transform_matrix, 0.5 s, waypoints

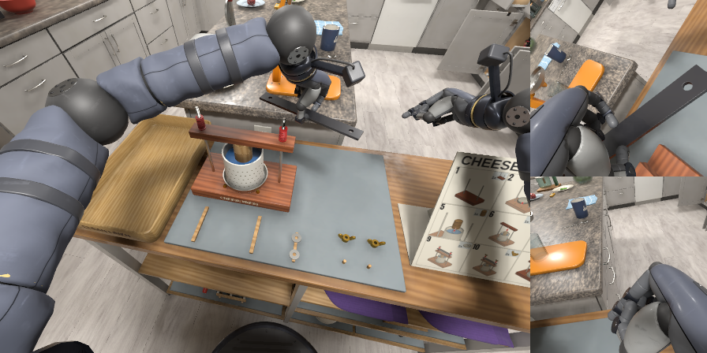R 598 -321 269, 36 59 -72, 85 -52 0, 0, tips 21 44 80, 17 47 124, 6 43 75, -10 40 66, -22 39 60. L 576 -81 276, 4 6 -100, -81 58 1, 15, tips 18 -26 107, 17 -66 108, 6 -45 63, -10 -43 56, -22 -41 51. Base. Head 2 51. Camera 127 2 599, 63 2 -77, 4 -100 0
right matrix: 0.374 0.854 0.361 0.598 0.613 -0.520 0.595 -0.321 0.696 -0.001 -0.718 0.269; gripper: 0.000; thumb: 0.021 0.044 0.080; index: 0.017 0.047 0.124; middle: 0.006 0.043 0.075; ring: -0.010 0.040 0.066; little: -0.022 0.039 0.060
left matrix: -0.579 -0.815 0.036 0.576 -0.812 0.580 0.062 -0.081 -0.072 0.007 -0.997 0.276; gripper: 0.015; thumb: 0.018 -0.026 0.107; index: 0.017 -0.066 0.108; middle: 0.006 -0.045 0.063; ring: -0.010 -0.043 0.056; little: -0.022 -0.041 0.051
base: 0.000 0.000 0.000
head: 0.038 0.884

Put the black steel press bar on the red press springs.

right matrix: 0.374 0.854 0.362 0.598 0.613 -0.520 0.594 -0.321 0.696 0.000 -0.718 0.269; index: 0.017 0.048 0.125
left matrix: -0.271 -0.963 -0.002 0.590 -0.960 0.270 0.073 0.050 -0.069 0.021 -0.997 0.320; gripper: 0.000; thumb: 0.018 -0.038 0.101; index: 0.019 -0.055 0.103; middle: 0.006 -0.045 0.062; little: -0.021 -0.041 0.051
head: 0.039 0.883
